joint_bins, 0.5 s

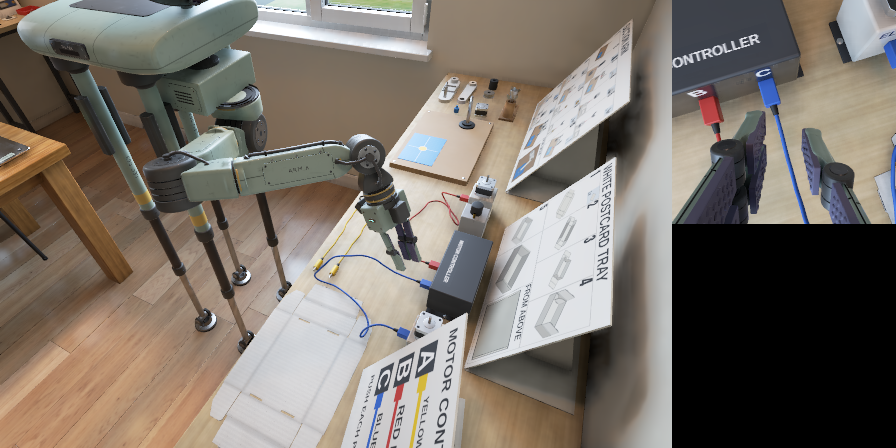R joints 76 105 -82 115 84 -76 61, 749 -153 95, 44 -13 -89, -31 -95 -2, 26. Torso joints 580. Base. Camera 907 -707 750, -36 62 -69, 89 46 -5

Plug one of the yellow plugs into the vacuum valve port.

159 124 136 181 84 133 224 55 128 128 128 128
